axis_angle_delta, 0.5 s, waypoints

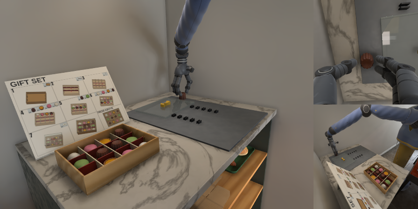R -88 -1253 916, 0 -1 -100, 89 45 0, 49, tips 0 -36 176, 15 36 177, -15 36 177. Base. Camera 308 -107 1225, -18 -94 -30, -98 21 -6

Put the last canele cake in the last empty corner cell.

position: 0.1 0.0 -1.1; rotation: -0.74 0.67 0.01 0.1; gripper: 4.8; thumb: 0.0 0.0 0.1; index: 0.0 -0.2 0.0; middle: 0.0 -0.1 0.1
base: 0.0 0.0 0.0
